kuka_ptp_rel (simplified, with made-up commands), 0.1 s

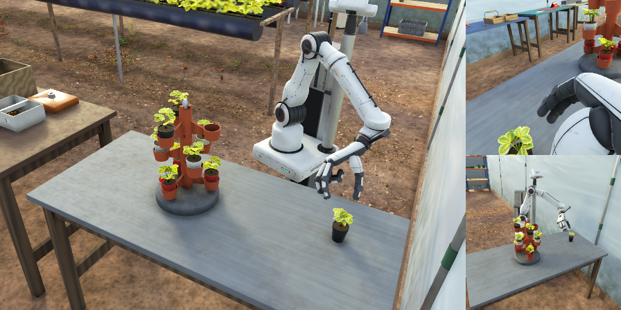R joints -77 10 112 -81 77 144, 388 492 154, 45 45 -77, 71 -70 1, 79, tips 21 16 176, 34 117 178, 9 117 178, -14 57 94, -31 55 85. Torso joints 336. Base. Camera 1424 971 967, -61 -59 -53, -72 70 4

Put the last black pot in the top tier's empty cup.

PTP_REL {A1 0.22, A2 1.30, A3 -0.07, A4 -0.24, A5 -0.96, A6 1.39}
GRIP(79.5)
